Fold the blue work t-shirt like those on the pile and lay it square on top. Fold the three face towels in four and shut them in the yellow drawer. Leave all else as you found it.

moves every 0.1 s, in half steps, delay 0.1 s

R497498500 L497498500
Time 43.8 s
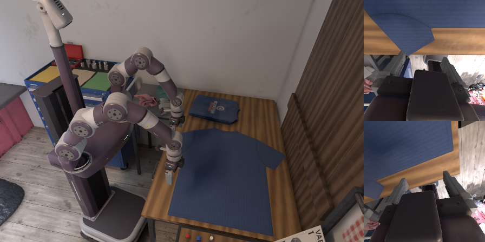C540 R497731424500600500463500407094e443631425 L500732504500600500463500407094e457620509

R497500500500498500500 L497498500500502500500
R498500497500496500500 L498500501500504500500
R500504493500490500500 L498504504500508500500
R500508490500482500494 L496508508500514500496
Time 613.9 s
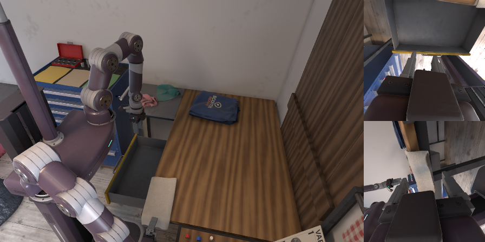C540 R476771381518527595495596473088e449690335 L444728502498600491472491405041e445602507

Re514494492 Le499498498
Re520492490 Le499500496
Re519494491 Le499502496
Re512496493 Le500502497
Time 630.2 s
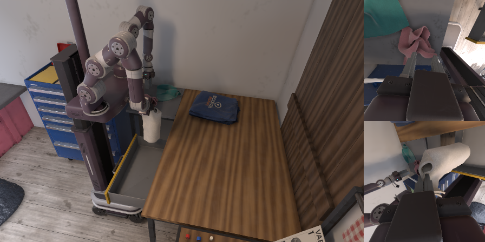C540 R462697513513567573488574434005e445590473 L446728622499600491473491404041e447601627

hold
hold
hold
hold
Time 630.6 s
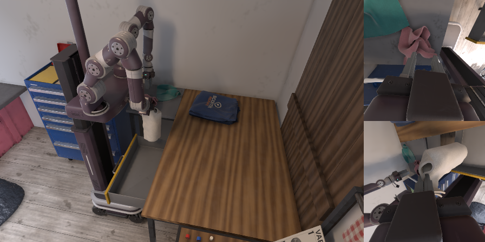C540 R462697513513567573488574434005e445590473 L446728622499600491473491404041e447601627

hold
hold
hold
hold
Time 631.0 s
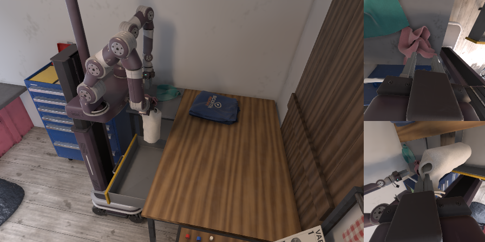C540 R462697513513567573488574434005e445590473 L446728622499600491473491404041e447601627

hold
hold
hold
hold
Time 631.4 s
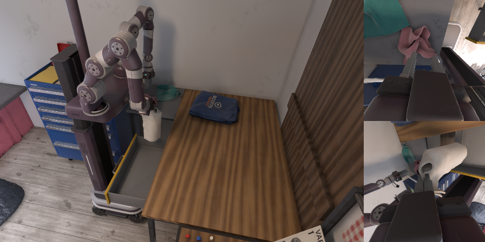C540 R462697513513567573488574434005e445590473 L446728622499600491473491404041e447601627

hold
hold
hold
hold
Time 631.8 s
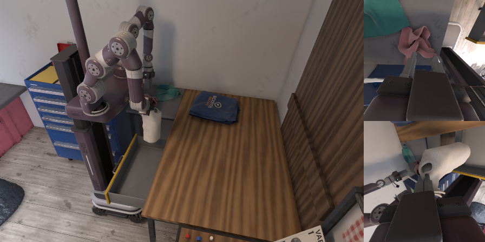C540 R462697513513567573488574434005e445590473 L446728622499600491473491404041e447601627

hold
hold
hold
hold
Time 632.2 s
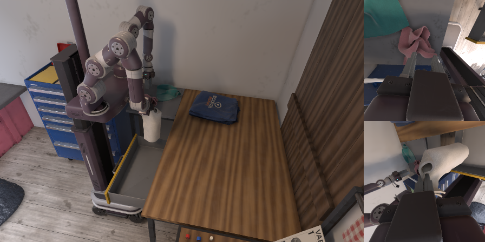C540 R462697513513567573488574434005e445590473 L446728622499600491473491404041e447601627

hold
hold
hold
hold
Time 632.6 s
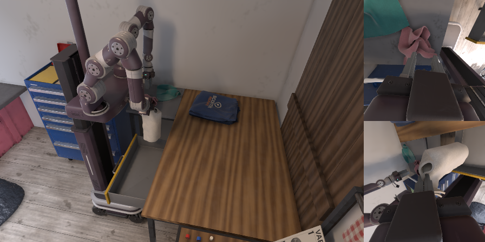C540 R462697513513567573488574434005e445590473 L446728622499600491473491404041e447601627

hold
hold
hold
hold
